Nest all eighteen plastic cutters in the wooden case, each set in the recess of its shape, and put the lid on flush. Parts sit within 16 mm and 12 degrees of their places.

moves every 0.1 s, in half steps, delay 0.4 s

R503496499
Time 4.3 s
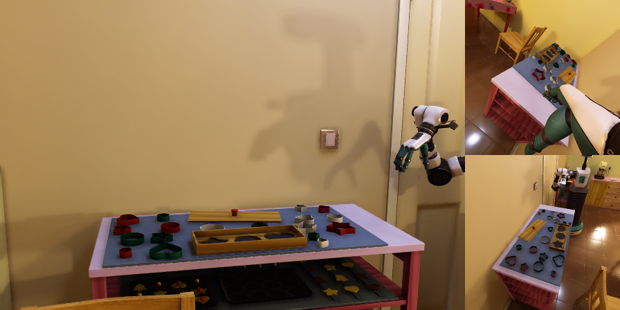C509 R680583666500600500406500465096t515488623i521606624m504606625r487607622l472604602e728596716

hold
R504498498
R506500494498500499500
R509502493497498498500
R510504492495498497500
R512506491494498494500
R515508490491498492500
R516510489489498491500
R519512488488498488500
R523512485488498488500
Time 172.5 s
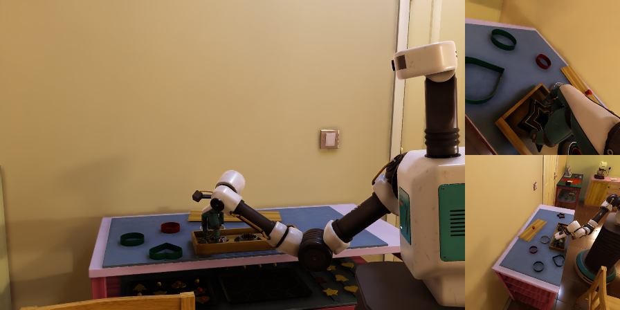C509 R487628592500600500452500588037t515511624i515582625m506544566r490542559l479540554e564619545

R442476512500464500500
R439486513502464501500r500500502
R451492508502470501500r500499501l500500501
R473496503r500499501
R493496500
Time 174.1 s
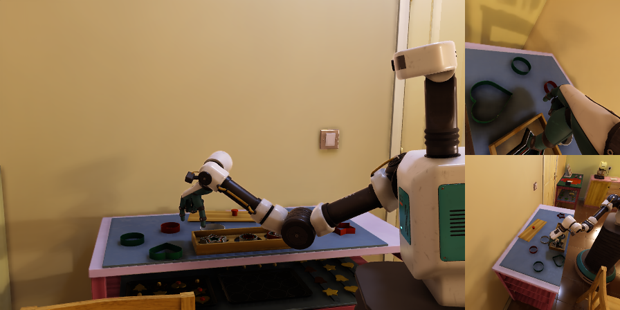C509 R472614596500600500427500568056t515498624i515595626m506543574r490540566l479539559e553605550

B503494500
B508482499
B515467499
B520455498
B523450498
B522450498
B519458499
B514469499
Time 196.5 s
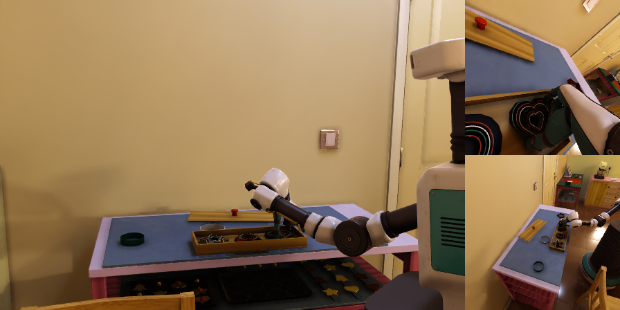C509 R548629608500600500553500585059t515496624i515596625m506544566r490541560l478540554e587603529

R501488498t500496500i500503500
R502476497t500496500i500504500
R502464497i500504500m500500501r500500501l500500501
R500452496m500499504r500500502l500500502
R499450497m500500506r500500504
R499456497m500500506r500500504l500500502
R501470498r500499503
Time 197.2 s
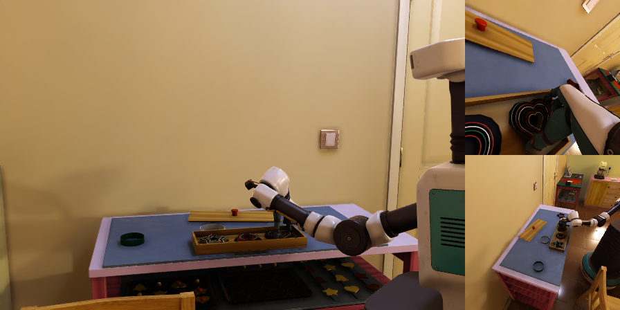C509 R548627608500600500553500585065t515492624i515600625m506544566r490541560l478540554e587603530

R501482498m500500502r500500502l500500502
Rm500500501r500500502
hold
Rl501500501
R500496496
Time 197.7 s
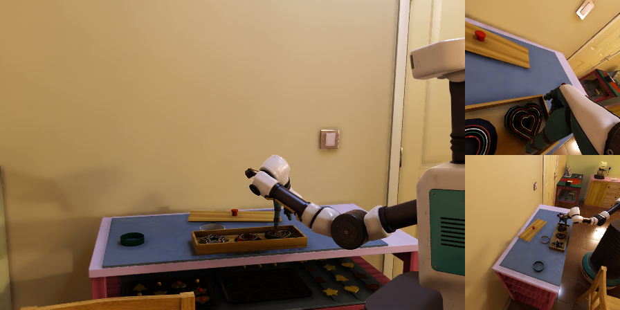C509 R548618607500600500553500585066t515491624i515600625m506544573r490540564l478540556e585599531

R512492500500498500500t500511500i500491500l501499501
R530488508500490500500t500505502i500497501m500500499r500500499
R558486523500482500500t500503500i500500499m500500501r501500500
R584488535500476500500t500501499i500499499m500500501r501500500
R601494541501472498500t500505499i500496499r500500501
R607496542501468498500t500501499i500496499r499500500
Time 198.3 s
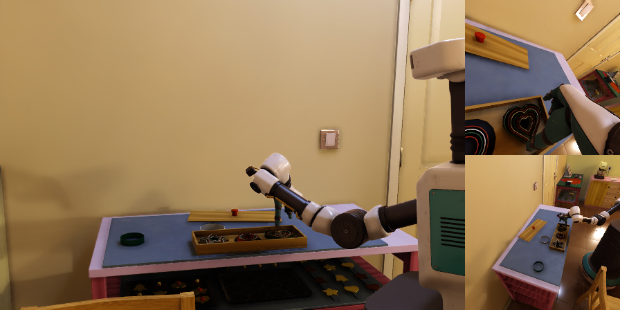C509 R549616608500600500552500585057t515497625i515595626m506544574r490540566l479540559e585599531

R609496544500466500500t500502499
R611494545500468500500t500504500i500497500m500500499r500500499
R611496545500468500500t500501500i500501500
R608496545500468500500i500500499
R605500543502468501500t500499500i500501500
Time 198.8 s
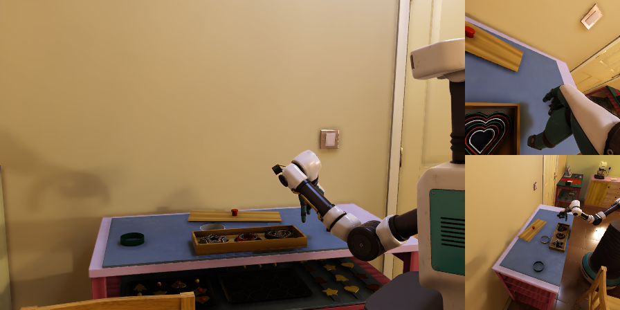C509 R571615618500600500531500595053t515500624i515592626m506544575r490540566l479539559e599610538

R599510540502470501500m500500501
R579526531500476500500
R548540517500486500500i500499500
R517538503500494500500
hold
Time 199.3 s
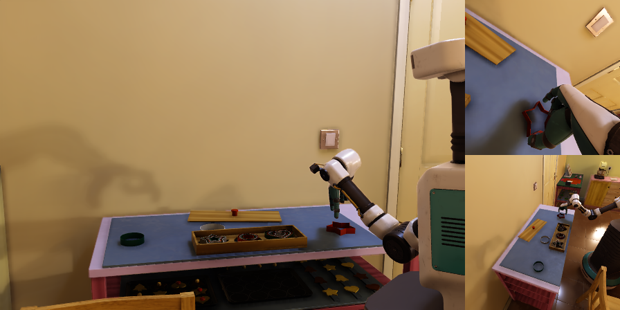C509 R595615628500600500506500600051t515502624i515592625m506544574r490540566l479539559e629615550

R499502497
hold
hold
hold
hold
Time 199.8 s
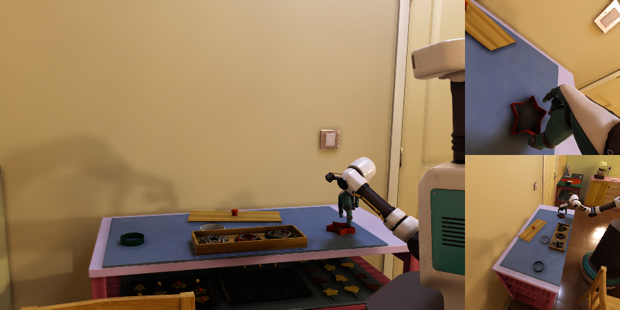C509 R606623633500600500494500600051t515502624i515591625m506544575r490540566l479539559e647617552

R500502500500498500500
R499510502
R500520500
R499524497
R499522497502500501500
R499516497
